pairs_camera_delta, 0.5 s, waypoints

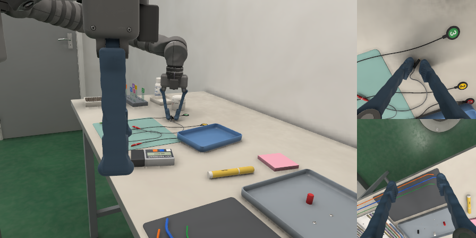R -73 27 308, -4 95 31, -19 -31 93, 85. L -23 -11 1016, -5 95 31, 100 5 2, 13. Camera 320, 5 -95 -31

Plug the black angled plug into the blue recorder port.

R: position x=+0 y=+0 z=+0 | L: position x=+0 y=+0 z=+0 grip=-13
